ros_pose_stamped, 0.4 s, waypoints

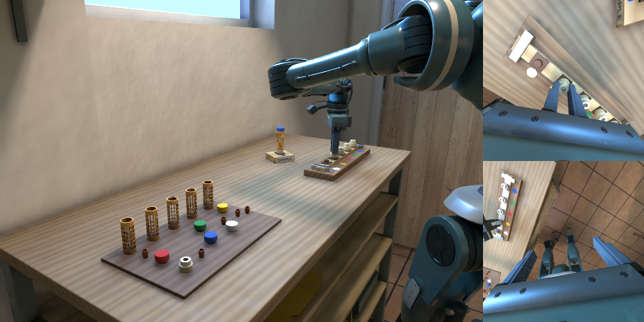R 397 -121 377, 0 0 -100, 0 -100 0, 110. L 467 231 69, 1 -1 -100, 98 -18 1, 17. Base. Camera -690 648 392, 95 -9 -29, -10 -100 0
right_pose: {position: {x: 0.3973, y: -0.1210, z: 0.3774}, orientation: {x: -1.000, y: 0.001, z: -0.001, w: 0.001}}
right_gripper: {position: 0.1100}
left_pose: {position: {x: 0.4666, y: 0.2311, z: 0.0690}, orientation: {x: 0.768, y: 0.640, z: 0.001, w: 0.005}}
left_gripper: {position: 0.0174}
base: {forward: 0.0000, left: 0.0000, turn_left: 0.000}

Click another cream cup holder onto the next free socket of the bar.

right_pose: {position: {x: 0.3991, y: -0.1206, z: 0.3767}, orientation: {x: -1.000, y: 0.001, z: 0.000, w: 0.001}}
left_pose: {position: {x: 0.4667, y: 0.2312, z: 0.0598}, orientation: {x: 0.768, y: 0.640, z: 0.000, w: 0.004}}
left_gripper: {position: 0.0150}
base: {forward: -0.0001, left: -0.0001, turn_left: 0.000}
